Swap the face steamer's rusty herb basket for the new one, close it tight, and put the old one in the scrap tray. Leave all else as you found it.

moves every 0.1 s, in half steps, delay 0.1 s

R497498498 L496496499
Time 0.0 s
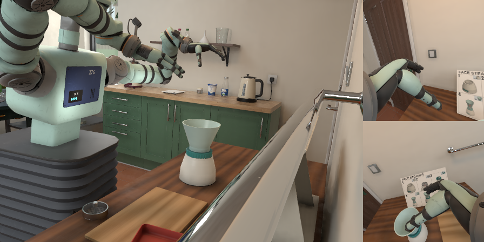C513 R492509463562554557562510422081t513490603i518589604m503590605e430471388 L529502527544568441410534472081t513510603i518411604m503411605e478523607

R496490499e505506496 L496490499e479456522
R494476501e509506494 L496476499e445392541
R494468501e508502493 L493466500e433364537
R496474499e506502495 L493472500e445384521
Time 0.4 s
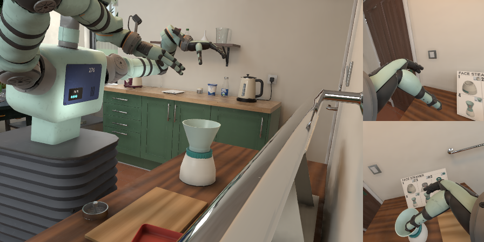C513 R492506463562554557562510422081t513490603i518589604m503590605e431472387 L529498527544568441410534472081t513510603i518411604m503411605e472511612

Re509512494 L498488499e466428509
R502498497 L503496500e483466502
Le496496502
L500498500
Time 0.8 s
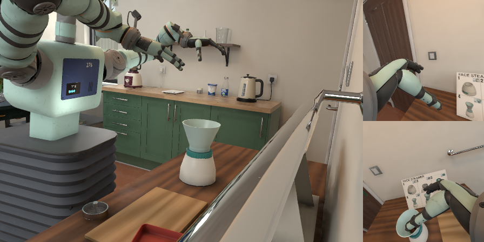C513 R492504463562554557562510422081t513490603i518589604m503590605e432473386 L529497527544568441410534472081t513510603i518411604m503411605e464494614

R496496499
B500500499
B499503491
B498509475
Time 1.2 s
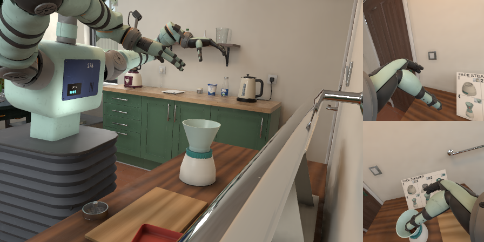C513 R492504462563554556562510422081t513490603i518589604m503590605e432473386 L529497527543568441410534473081t513510603i518411604m503411605e464494614

B497516458
B496520446
B495521442
B495520446
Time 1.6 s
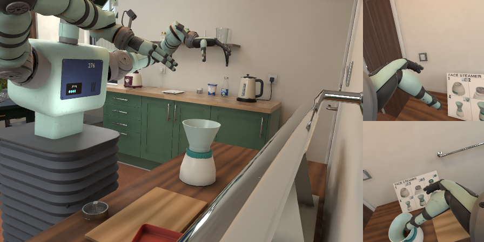C513 R486504456571554546549510413081t513490603i518589604m503590605e414473390 L533497514534568435407534487081t513510603i518411604m503411605e483494610

B496516458
B498509474
hold
hold
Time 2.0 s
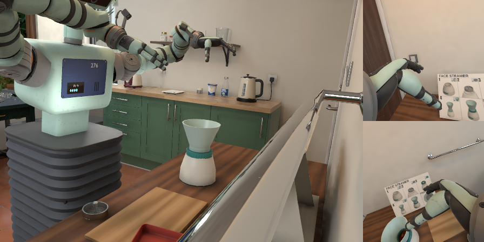C513 R483504453574554540541510409081t513490603i518589604m503590605e405473393 L535497507528568432406534495081t513510603i518411604m503411605e493494606

hold
hold
hold
hold
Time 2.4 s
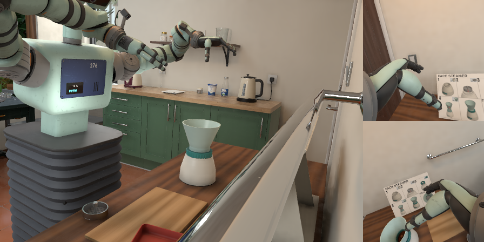C513 R483504452574554540541510409081t513490603i518589604m503590605e406473393 L534497506528568432406534495081t513510603i518411604m503411605e492494607

hold
hold
hold
hold
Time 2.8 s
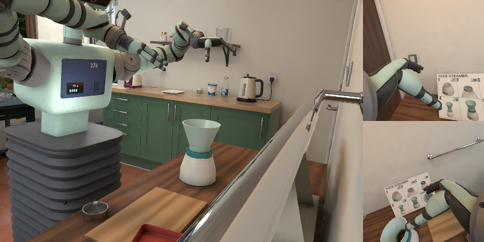C513 R483504452574554540541510409081t513490603i518589604m503590605e406473393 L535497506528568432406534495081t513510603i518411604m503411605e492494607

R502512504501490506500 L499514494501500508500t500495501i500505501m500505500
R508528509500476513500 L502534484502500517500t500490501i500510501m500511500
R517546510501464518500 L505554469505498526500t500489501i500512501m500512500
R524560511503454522500 L509570462508498533500t500488500i500511500m500512500
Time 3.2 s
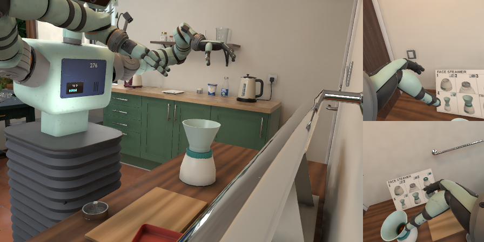C513 R484509454565559548551513415081t513490603i518589604m503590605e405476391 L535502504522571433403525495072t513503605i518419606m503418605e495497604

R526566512506448522500 L509576457507498538500t500489500i500511500m500512500
R525564513508446516500 L508576459507498538500t500489500i500511500m500512500
R524562515515446506500 L506576462508498536500t500498500i500503500m500504500
R523564512524448498500 L506576462507498538500t500489499i500505499m500503499
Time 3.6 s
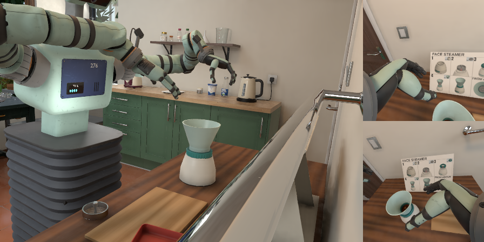C513 R490524458533563570577526441081t513490603i518589604m503590605e407489387 L537520495502578438400498494045t513490605i518433606m503433605e505507593

R525566503530456487500 L507576460507498538500t500499500i500503500m500502500
R528570496532466477500 L509576462507498535500t500496500i500504500m500505500
R529574484535476469500 L505562469506500529500t500493499i500506500m500503500
R529578477536490462500 L504546478503500522500t502477495i500515497m500507499
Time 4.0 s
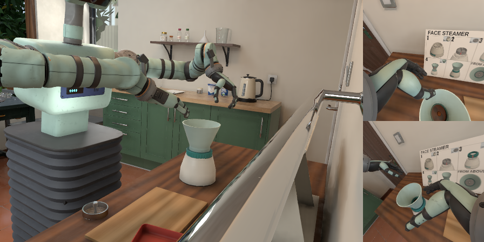C513 R496541459513540591594523476081t513490603i518589604m503590605e406515384 L539539486478579442406468493035t513485604i518437605m504436605e512516581

R527580467529512461500 L501528486502498514500t500498500i500502500m500501500
R522584464523528465500 L498514493502498507500t499506501i500495500
R519584477519530472500 L497504498500500503500t499511502i500492501
R519580494514526478500e488604546 L498500499
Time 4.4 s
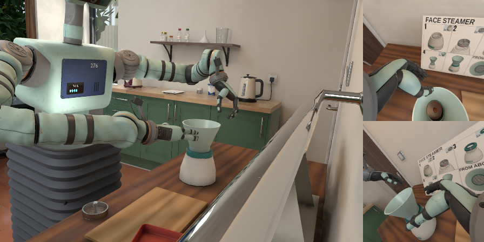C513 R503558452533517593594504465081t513490603i518589604m503590605e400541389 L539543484472577443408461491031t513482604i518438605m504438605e513519578

R521572518507516488500e508576546
R522560534e526546539
R518548536e528530533
R513536530e521524528
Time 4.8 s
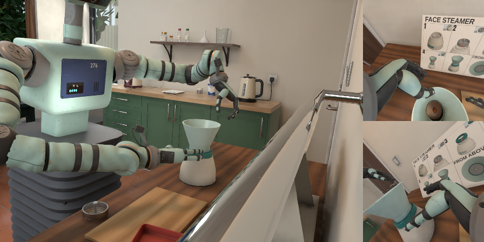C513 R508572458540512591591500459081t513490603i518589604m503590605e404553397 L539544483472577443408461492034t513484604i518437605m504438605e513519578

R507520520e515516521
R503510512e510508513
R500504507e508502506
Re504500501
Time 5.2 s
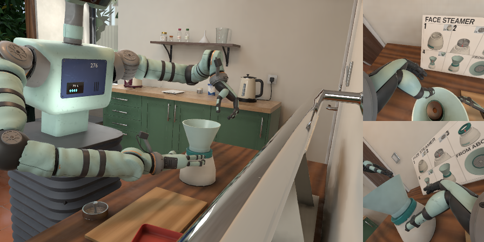C513 R509575461540512591591500459081t513490603i518589604m503590605e406555400 L539544484472577443408461492034t513484604i518437605m504438605e513519578

hold
hold
hold
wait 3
R496494502 L496494499
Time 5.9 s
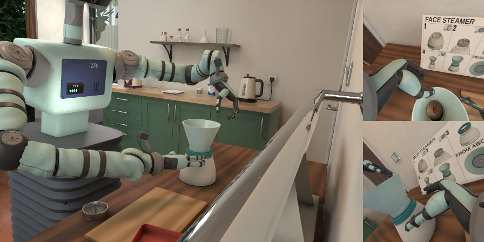C513 R509576461541512591591500459081t513490603i518589604m503590605e406555400 L539544484472577443408461492034t513484604i518437605m504438605e513519578

R493492502 L494494501
hold
hold
hold
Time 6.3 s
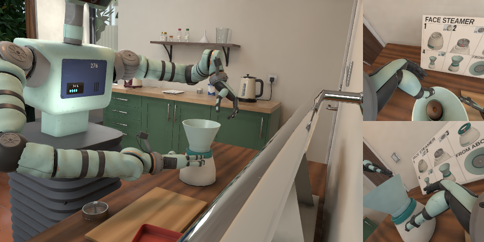C513 R509575461541513591591500459081t513490603i518589604m503590605e405557401 L539543484472577443408461492034t513484604i518437605m504438605e513519578

hold
Rt500499500i500502500
Rt500493497i500508496m500504498
Rt499487493i500515491m500512493
Rt500483489i500517489m500517489
Rt499486489i500516488m500516488
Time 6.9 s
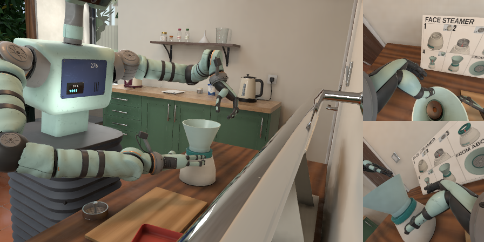C513 R509575461541512591591500459081t512483600i518594602m503594603e405557401 L539543484472577443408461492034t513484604i518437605m504438605e513519578

Ri500510491
Rt499496496i500506493m500505496
Rt501498498
Rt501500499i500499499m500500501 Lt500498500
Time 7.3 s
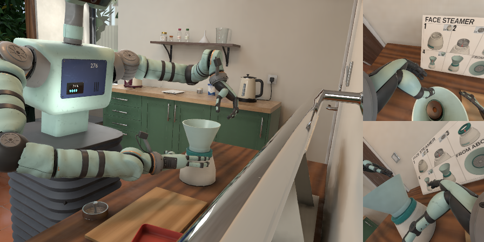C513 R509575461541512591591500459081t511469590i518609591m503610591e405557401 L539543484472577443408461492034t513484604i518437605m504438605e513519578

R501500508t501501500i500497502m500499500 L494506501t500495500i500504500m500505500
R506508519t500505504i500494504m500497501 L490524500
R513518532501500498500t500502502i500501500m500498501 L486534499500498500500t500497500i500504500
R519526542t500506504i500498501m500497502 L484536501t500495499m500501500e494530501
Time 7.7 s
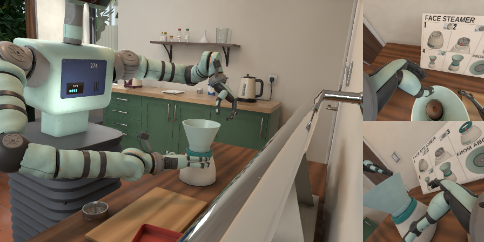C513 R510577464541512591591500459081t512472591i518605593m503608592e408558403 L538547484473577443408461491026t513480604i518441605m504442605e512521578

R523530547t500499499i500502499m500501500 L487532500t501489497i500506499m500502499
R523530547t500498499m500501500 L487526500t500498500i500501500m500501500
R519522542m500501500 L487524500t500504501m500500501
R512512534 L488524499m500499501
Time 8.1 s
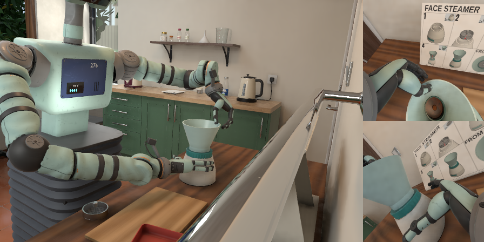C513 R515583473540511591591500459081t512472592i518607592m503608593e414560410 L536554484473577443408461491016t513473603i518445605m504443605e511525579

R507504530 L490516497
R506504529
R505502521
R501498508 L497496500
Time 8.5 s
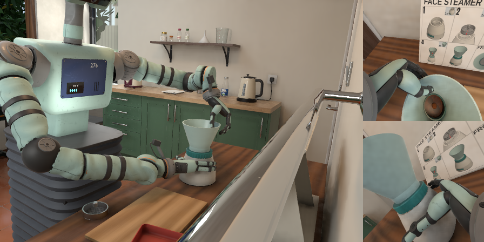C513 R518586481540512591591500459081t512471591i518607592m503608593e417563418 L534558483473577443408461491024t513479604i518443605m504442606e511527579

hold
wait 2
Ri500499500m500499500 Lt500499500m500501500
Rt500505504i500495504m500495504 Lt500494500i500504500m500506500
hold
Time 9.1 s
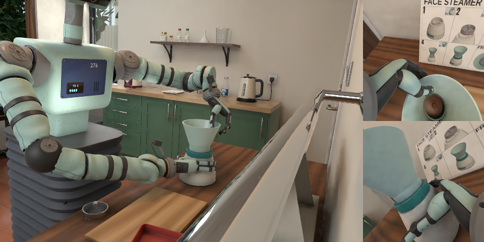C513 R518586481541512591591500459081t512471591i518607592m503608593e417564418 L534558483473577443408461491023t513478604i518443605m504443606e511527579

Ri500496503m500495504 Lt500495500i500504500m500506500
Ri500495504m500495504 Lt500496500i500504500m500506499
Rt500501501i500495504m500497502 Lt500496500i500504500m500506499
Rt500502501i500495503m500500499 Lt500496500i500504500m500505500
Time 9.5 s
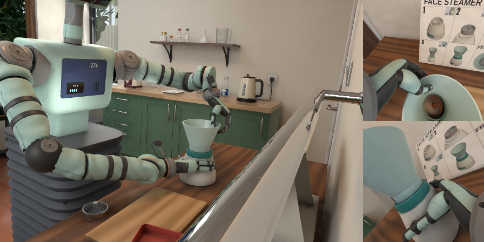C513 R518586481541512591591500459081t512476595i517602596m503603597e417564418 L534558483473577443408461491011t513473605i518448605m504450605e511527579

Rt500503502i500493504m500500499 Lt500495500i500504500m500504500
Rt500504502i500498501 Lt500495500i500504500m500505500
Rt500504503 Lt500495500i500505500
R495496504 Lt500499500i500505500m500500499
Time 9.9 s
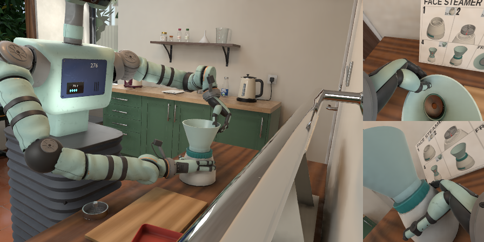C513 R518586481541512591591500459081t512480598i518598599m503603597e417564418 L534558483473577443408461491000t513467605i518453605m503456606e511527579

Rt500503502 Lt500498499i500503500m500502499
Lt501483493i499509496m500507497
Rt500502501 Lt504469484i498517490m501512494
Lt505463476i498522485m501514491
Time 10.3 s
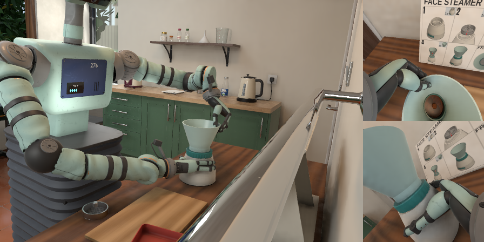C513 R518586481541512591591500459081t512482600i518599599m503603597e417564418 L534558483473577443408461491000t513466604i518456605m503456606e511527579

Rt500502501 Li498521487
Rt500500499i500497501 Li497521487m502514492
Rt501503501i500493503m500498501 Lt505465477
Li498522487m501515492
